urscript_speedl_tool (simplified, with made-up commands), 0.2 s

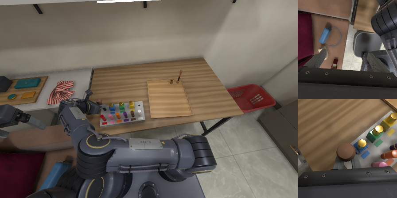R -301 610 368, 28 78 55, 89 0 -46, 17. L -443 383 128, 0 100 0, 97 0 24, 110. Camera 704, 0 83 56, 100 0 0

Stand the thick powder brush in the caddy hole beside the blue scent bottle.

right: speedl(in_tool([-0.017, -0.001, 0.017, 0.00, 0.00, 0.00]), a=5)
right: rq_move(255)
left: speedl(in_tool([0.000, 0.000, 0.000, 0.00, 0.00, 0.00]), a=5)
left: rq_move(0)
